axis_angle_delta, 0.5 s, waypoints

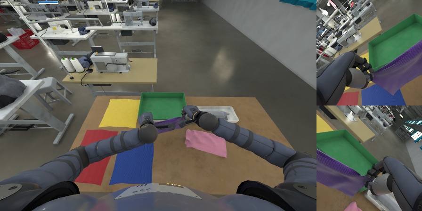R 468 -163 230, 17 4 -98, 97 19 17, 1, tips 16 42 122, 20 59 125, 4 57 125, -12 53 122, -27 55 109. L 423 49 229, 16 4 -99, -97 -19 -17, 0, tips 16 -47 121, 22 -59 125, 4 -56 124, -12 -54 121, -27 -55 109. Base. Head 0 52. Camera 125 0 785, 61 0 -79, 0 -100 0

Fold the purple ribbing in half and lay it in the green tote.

right position: 3.6 0.9 3.6; rotation: 0.08 -0.65 -0.75 9.3; gripper: 0.0; thumb: 0.1 1.2 -0.5; index: 0.0 -1.0 -0.3; middle: 0.0 -0.4 -0.2; ring: 0.0 0.0 0.0
left position: 6.5 1.3 3.6; rotation: 0.04 -0.67 -0.74 9.2; thumb: 0.0 -1.0 -0.5; index: -0.1 1.1 -0.4; middle: 0.0 0.1 0.0; ring: 0.0 0.0 0.0; little: 0.0 -0.1 0.0
base: 0.0 0.0 0.0
